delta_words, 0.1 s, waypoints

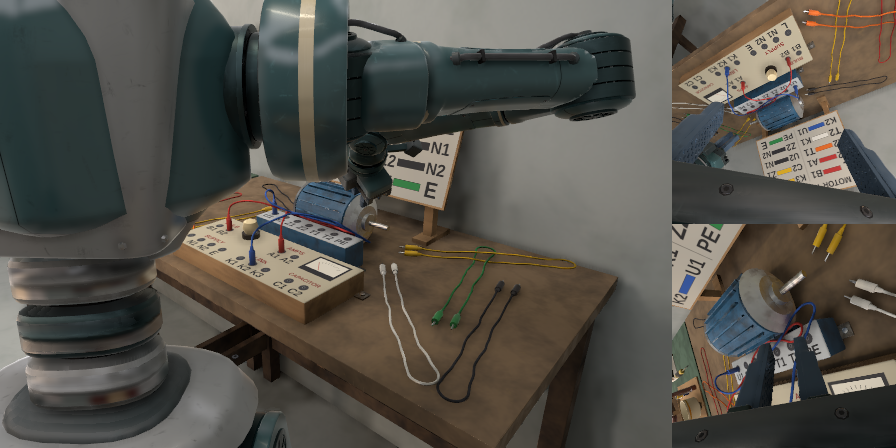R 49 286 869, 0 73 69, 48 61 -64, 20. L -402 56 866, 43 85 30, -15 -26 95, 110. Base. Camera 456, 0 37 93, 100 0 0

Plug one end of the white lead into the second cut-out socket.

R right 23 down 17 near 19 ccw 11 tipright 11 L right 0 tipaway 0 B500500500
